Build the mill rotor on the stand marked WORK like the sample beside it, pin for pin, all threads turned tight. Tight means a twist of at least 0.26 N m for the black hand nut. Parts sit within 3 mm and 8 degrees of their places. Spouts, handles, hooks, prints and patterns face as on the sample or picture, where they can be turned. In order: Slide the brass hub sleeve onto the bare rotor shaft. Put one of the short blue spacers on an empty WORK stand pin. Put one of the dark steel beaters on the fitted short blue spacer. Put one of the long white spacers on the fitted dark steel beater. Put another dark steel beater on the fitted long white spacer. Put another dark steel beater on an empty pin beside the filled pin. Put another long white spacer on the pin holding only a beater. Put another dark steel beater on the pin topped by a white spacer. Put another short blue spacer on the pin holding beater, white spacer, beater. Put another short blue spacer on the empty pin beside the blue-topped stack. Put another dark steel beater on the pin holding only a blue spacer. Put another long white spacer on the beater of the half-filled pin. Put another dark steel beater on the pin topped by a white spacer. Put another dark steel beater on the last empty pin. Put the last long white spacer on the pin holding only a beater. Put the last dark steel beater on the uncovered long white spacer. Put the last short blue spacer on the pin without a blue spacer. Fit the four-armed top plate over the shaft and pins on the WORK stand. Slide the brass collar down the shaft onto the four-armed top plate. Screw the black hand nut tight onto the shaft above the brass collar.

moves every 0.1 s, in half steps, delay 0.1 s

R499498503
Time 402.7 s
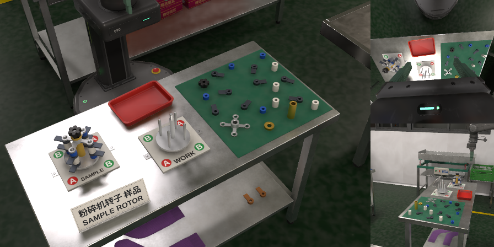C547 R467684543500600500584500555110e439594626

B504502500
R500500500 B515508500
B530516500
R508502497 B541522500
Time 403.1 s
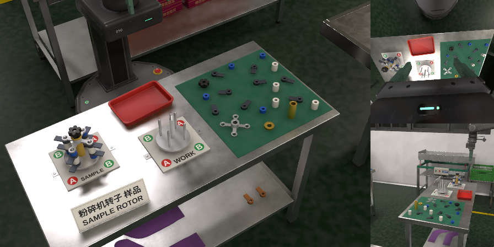C547 R475684539500600499584500555110e445594622

B545524500
B543523500
B536519500
B524513500
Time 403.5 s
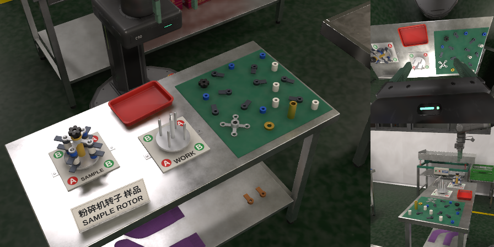C547 R492684529500600500584500555110e464594612

hold
hold
hold
hold
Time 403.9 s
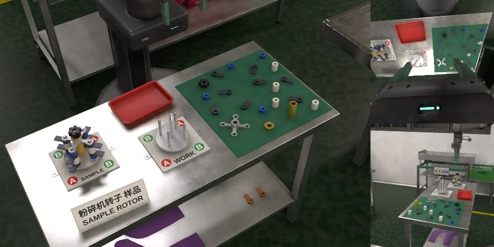C547 R493684529500600500584500555110e466594611

hold
hold
hold
R516498499500506500460
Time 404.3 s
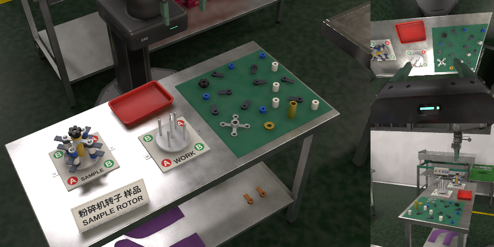C547 R494684528500600500584500555110e466594611

R536498494500510500460
R568510487500514500460
R593526481500516500500
R605538479500518500460
